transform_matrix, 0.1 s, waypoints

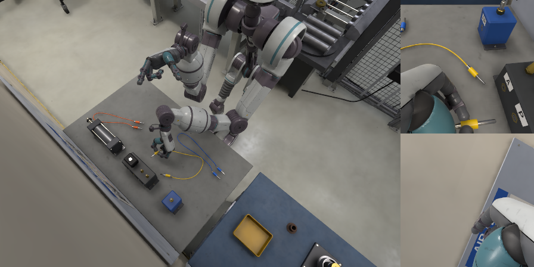R 672 -10 1445, 67 73 10, 74 -67 -11, 85, tips 21 -14 152, 22 129 153, 8 55 93. L 779 -2 907, 53 -32 -79, 7 -91 41, 1, tips 25 -41 133, 27 -69 135, 9 -56 79. Base. Camera 996 446 2110, -35 -26 -90, -67 74 5
right matrix: 0.010 0.738 0.675 0.672 -0.148 -0.666 0.731 -0.010 0.989 -0.107 0.103 1.445; gripper: 0.085; thumb: 0.021 -0.014 0.152; index: 0.022 0.129 0.153; middle: 0.008 0.055 0.093
left matrix: 0.848 0.066 0.526 0.779 0.267 -0.910 -0.316 -0.002 0.458 0.409 -0.790 0.907; gripper: 0.001; thumb: 0.025 -0.041 0.133; index: 0.027 -0.069 0.135; middle: 0.009 -0.056 0.079
base: 0.000 0.000 0.000

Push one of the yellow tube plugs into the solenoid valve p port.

right matrix: 0.009 0.738 0.674 0.672 -0.153 -0.665 0.731 -0.009 0.988 -0.110 0.107 1.445; middle: 0.009 0.055 0.095
left matrix: 0.840 0.088 0.536 0.788 0.293 -0.904 -0.311 -0.005 0.457 0.418 -0.785 0.893; gripper: 0.000; thumb: 0.026 -0.050 0.129; index: 0.028 -0.061 0.131; middle: 0.009 -0.055 0.079
